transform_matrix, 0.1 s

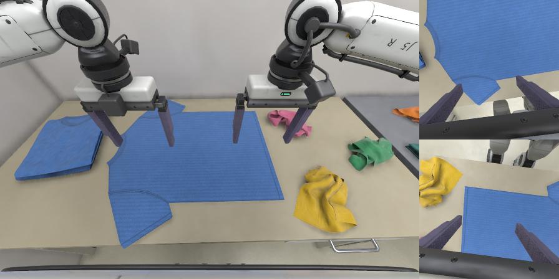R 417 -139 1054, 1 0 -100, 0 100 0, 128. L 403 170 1057, 0 0 -100, 0 -100 0, 128. Base. Head 0 50. Camera 147 0 1367, 64 0 -77, 0 -100 0
right matrix: -1.000 0.000 0.005 0.417 0.000 1.000 0.001 -0.139 -0.005 0.001 -1.000 1.054; gripper: 0.128
left matrix: 1.000 0.001 0.001 0.403 0.001 -1.000 -0.002 0.170 0.001 0.002 -1.000 1.057; gripper: 0.128
base: 0.000 0.000 0.000
head: 0.001 0.873

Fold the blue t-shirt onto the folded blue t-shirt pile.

right matrix: -0.999 -0.004 0.054 0.405 -0.004 1.000 0.000 -0.158 -0.054 0.000 -0.999 1.030; gripper: 0.109
left matrix: 1.000 0.006 0.000 0.368 0.006 -1.000 -0.001 0.188 0.000 0.001 -1.000 1.032; gripper: 0.109
